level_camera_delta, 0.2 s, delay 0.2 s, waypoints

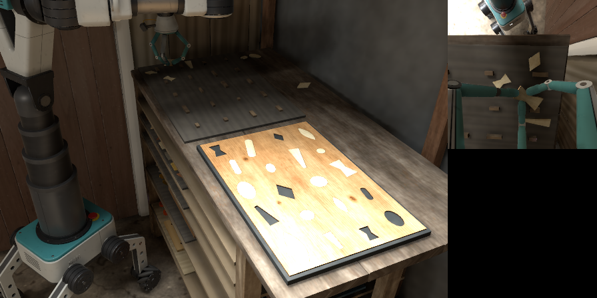R -200 694 1564, 0 100 -3, 11 3 99, 18, tips 0 -14 166, 14 7 167, -15 7 167. Base. Camera 716, 0 56 83, 100 0 0

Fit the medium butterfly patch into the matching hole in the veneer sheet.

R544490432500491500485t500502499i493497497m507497497 B500500500
